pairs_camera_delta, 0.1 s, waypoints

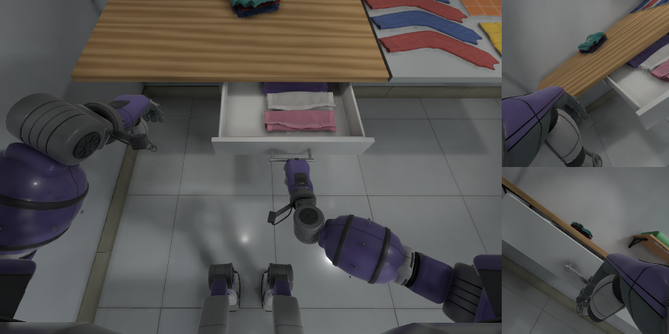R 118 7 652, 0 -11 99, 0 -99 -11, 0, tips 15 38 124, 21 48 125, 4 43 123, -12 50 122. L -223 -82 475, 0 33 95, -1 95 -33, 60, tips 15 -9 125, 21 -84 125, 4 -84 125, -12 -85 122. Base. Head 0 66. Camera 1262, 0 -41 -91

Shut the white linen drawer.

R: position x=+2 y=-32 z=+15 rotation rx=-0.6 ry=-0.1 rz=-0.1 grip=+1 thumb thumb_x=+0 thumb_y=+6 thumb_z=-2 index index_x=+1 index_y=+1 index_z=+0 middle middle_x=-1 middle_y=+7 middle_z=+3 ring ring_x=+0 ring_y=+0 ring_z=+0 | L: position x=-1 y=+0 z=+0 rotation rx=-0.4 ry=+0.4 rz=-0.2 grip=+1 thumb thumb_x=+0 thumb_y=+0 thumb_z=+0 index index_x=+0 index_y=+0 index_z=+0 middle middle_x=+0 middle_y=+0 middle_z=+0 ring ring_x=+0 ring_y=+0 ring_z=+0 | base forward=+0 left=+0 turn_left=+0.0 | head pan=+0.1 tilt=-0.6
